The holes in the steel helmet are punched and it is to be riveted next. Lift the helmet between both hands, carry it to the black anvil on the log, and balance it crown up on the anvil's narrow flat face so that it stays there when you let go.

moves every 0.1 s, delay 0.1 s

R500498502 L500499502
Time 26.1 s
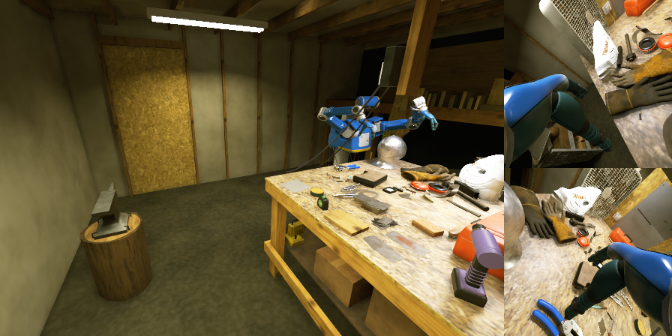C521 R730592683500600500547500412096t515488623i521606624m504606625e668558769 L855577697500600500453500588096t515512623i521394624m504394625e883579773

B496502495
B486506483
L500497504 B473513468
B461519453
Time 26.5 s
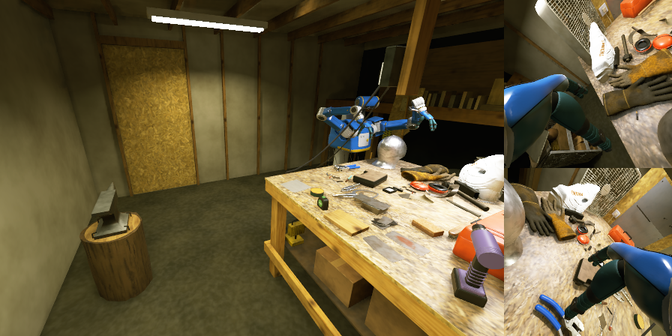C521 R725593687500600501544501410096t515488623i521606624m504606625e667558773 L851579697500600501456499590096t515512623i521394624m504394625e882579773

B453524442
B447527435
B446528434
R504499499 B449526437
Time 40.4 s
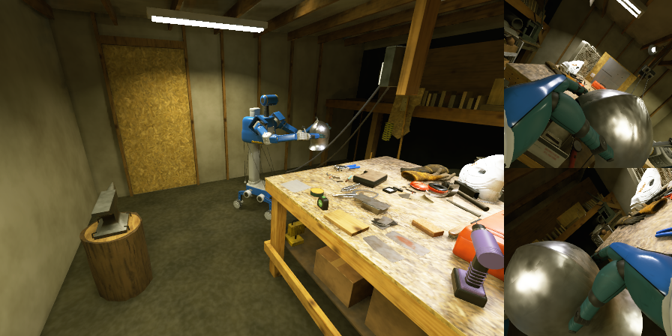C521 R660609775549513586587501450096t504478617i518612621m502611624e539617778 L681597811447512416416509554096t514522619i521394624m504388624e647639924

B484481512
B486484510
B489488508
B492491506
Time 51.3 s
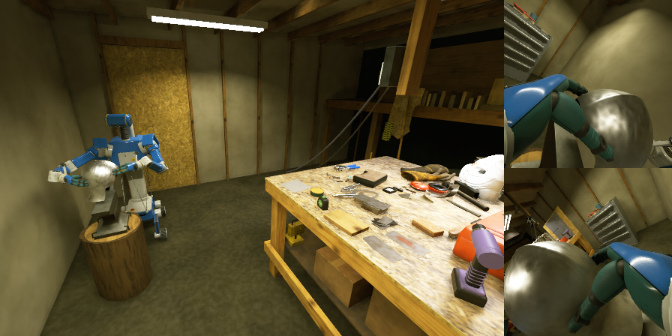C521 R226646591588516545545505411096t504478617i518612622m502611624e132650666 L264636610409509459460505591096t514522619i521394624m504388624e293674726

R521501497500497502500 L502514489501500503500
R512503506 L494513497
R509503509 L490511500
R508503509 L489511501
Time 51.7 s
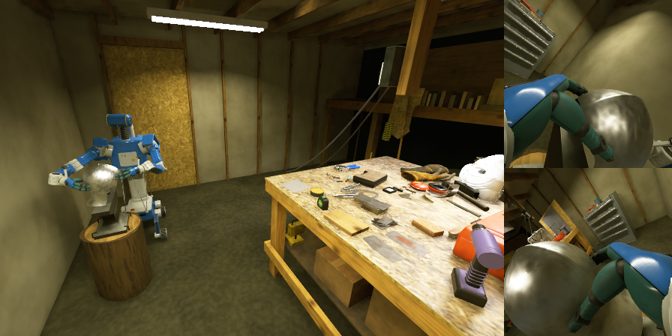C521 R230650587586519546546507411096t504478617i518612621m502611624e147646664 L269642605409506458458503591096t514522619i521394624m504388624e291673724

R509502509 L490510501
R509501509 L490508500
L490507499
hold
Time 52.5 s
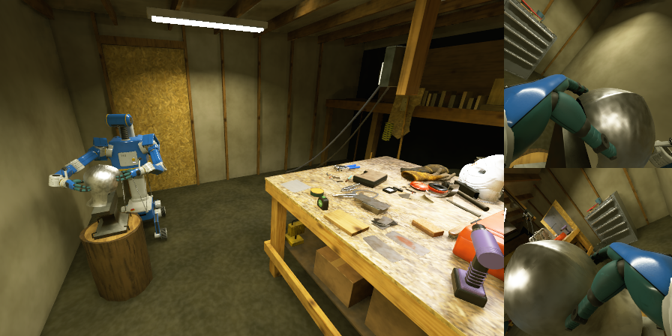C521 R230652587586519547547506412096t510478618i520612622m504611624e149647664 L269644606410505458458504591096t519522619i523393624m505388624e290675725

R486498493i500501500m500501500 L513504504501497500500i499500500
R481498492500502499500i500501500m500501500 L518501507t499500500
R480494493t502503501i500499500m500499500 L521498510t499496502m500502501
R479482495t504506503i501496502m500497500 L520485513t498493503i499500500m500504501
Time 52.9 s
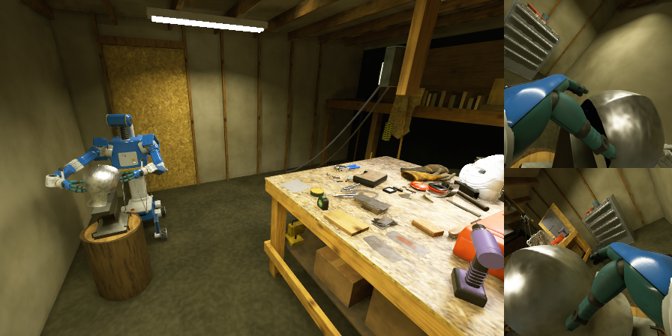C521 R225652584588518544544506410096t509478618i520612621m504611625e148647664 L275646607411505455455503589096t518522619i522394624m505388624e291676727

R480466498t505507504i501496502m500497501 L517469514t497492503m500505501
R482452504t504506504i501496502m500498501 L511454515500500500500t498494502
R485445509e477476500 L505446516
R488441514t502503501m500499500e475475501 L499443517t500498501
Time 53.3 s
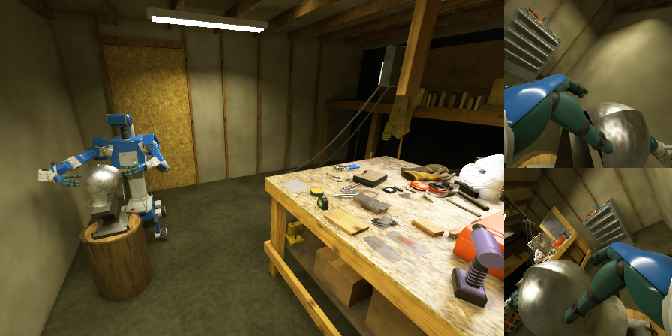C521 R217638583588518544544506410096t514485622i521607624m504608625e145641663 L281634612411505455455502589096t516514622i521394624m505393625e297673729

R490443515m500499500e480476502 L496443517
R492448516e485482502 L495449516
R494459513 L496459514
R497475509 L497475508
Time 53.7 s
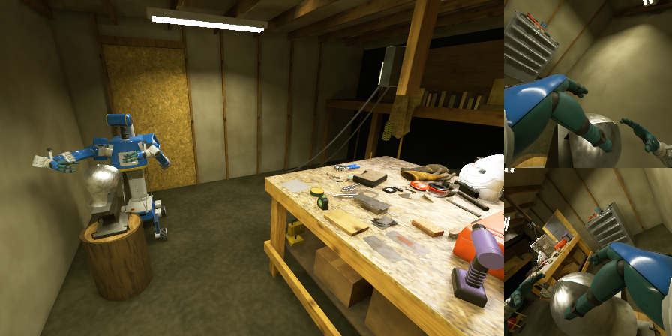C521 R214619587588518544544506410096t515488623i521606624m504607625e135632664 L280615618411506455455502589096t516513623i521394624m505393625e302664728

L499489504
hold
hold
hold
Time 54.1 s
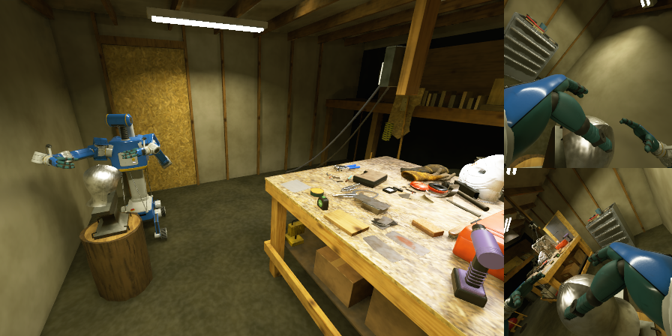C521 R213613589588518544544506410096t515487623i521606624m504607625e134630665 L279609620411506455455502589096t516513623i521394624m505393625e303661728

R500498502
hold
hold
L501499502
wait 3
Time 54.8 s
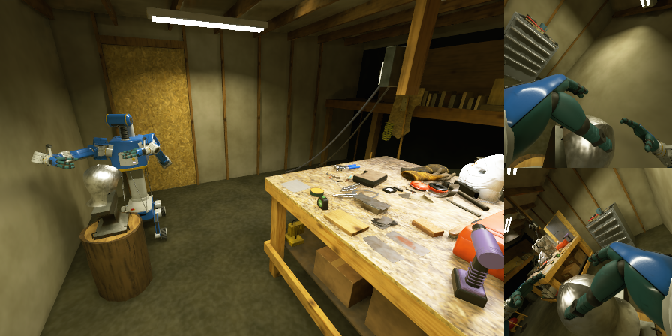C521 R213613589588518544544506410096t515487623i521606624m504607625e134630665 L279609620411505455455502589096t516513623i521394624m505393625e303661728

hold
hold
hold
hold
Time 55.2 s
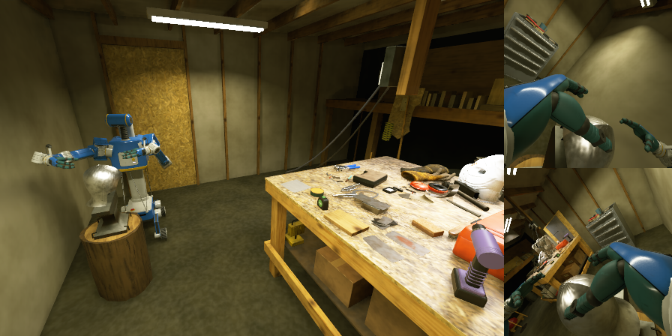C521 R213613589588518544544506410096t515487623i521606624m504607625e134630665 L279609620411505455455502589096t516513623i521394624m505393625e303661728

hold
hold
hold
hold
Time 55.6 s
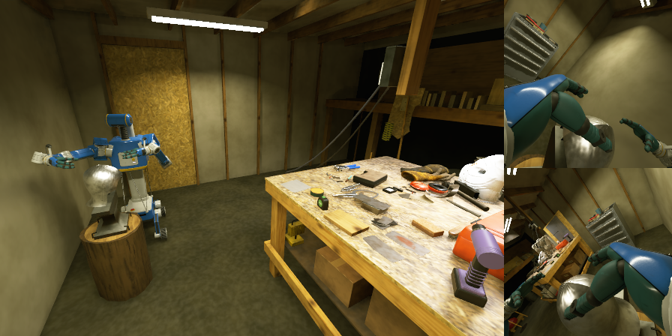C521 R213613589588518544544506410096t515487623i521606624m504607625e134630665 L279609620411505455455503589096t516513623i521394624m505393625e303661728

done
